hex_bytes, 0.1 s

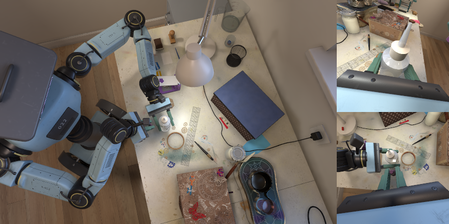R -76 883 192, 50 82 27, 46 1 -89, 16. L -10 987 211, 35 42 -84, -92 1 -39, 53. Camera 1099, 0 96 27, 100 0 0

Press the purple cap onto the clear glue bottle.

82B801802800800800FF67C681F82D7F380380C935
